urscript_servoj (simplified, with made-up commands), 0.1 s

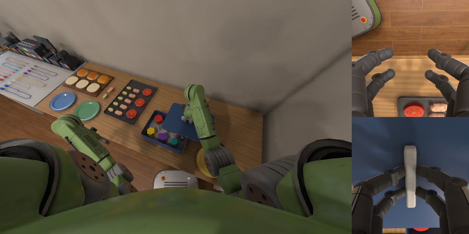R joints -16 -17 64 64 123 144 -20, 464 -85 151, 0 0 -100, -93 36 -1, 9, tips 18 -12 146, 18 13 146, -18 13 146, -18 -12 146. L joints 48 -24 54 82 121 147 -41, 311 454 124, 0 0 -100, 40 92 0, 48, tips 19 32 147, 18 -32 147, -18 -32 147, -18 32 146. Torso joints 749. Base. Head 0 60. Camera 99 1 818, 49 0 -87, 0 -100 0
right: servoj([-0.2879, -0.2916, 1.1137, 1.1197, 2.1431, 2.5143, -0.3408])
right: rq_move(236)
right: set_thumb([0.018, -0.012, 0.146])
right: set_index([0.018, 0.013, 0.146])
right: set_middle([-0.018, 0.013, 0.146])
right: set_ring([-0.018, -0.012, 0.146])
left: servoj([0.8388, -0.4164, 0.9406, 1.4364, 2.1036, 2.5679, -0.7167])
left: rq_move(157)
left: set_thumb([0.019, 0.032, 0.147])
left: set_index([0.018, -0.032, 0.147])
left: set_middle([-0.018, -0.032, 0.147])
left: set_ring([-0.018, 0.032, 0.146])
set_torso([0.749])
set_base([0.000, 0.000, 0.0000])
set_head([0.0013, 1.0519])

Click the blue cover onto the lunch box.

right: servoj([-0.4242, -0.2515, 1.0733, 1.1270, 2.1334, 2.5367, -0.2119])
right: rq_move(255)
right: set_thumb([0.018, 0.012, 0.132])
right: set_index([0.018, -0.022, 0.125])
right: set_middle([-0.018, -0.022, 0.125])
right: set_ring([-0.018, 0.022, 0.126])
left: servoj([0.8395, -0.4160, 0.9400, 1.4362, 2.1047, 2.5676, -0.7168])
left: rq_move(158)
left: set_thumb([0.019, 0.031, 0.146])
left: set_index([0.018, -0.032, 0.146])
left: set_ring([-0.018, 0.032, 0.147])
